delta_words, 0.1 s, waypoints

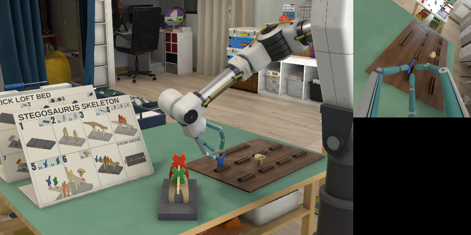R 133 534 1466, 51 71 49, 69 0 -72, 22, tips 0 -18 200, 15 9 199, -15 9 200. Base. Camera 1377, 0 27 96, 100 1 0

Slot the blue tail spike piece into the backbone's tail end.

R right 5 down 20 away 5 cw 1 open 1t500499500i501501501m499501500 B500500500
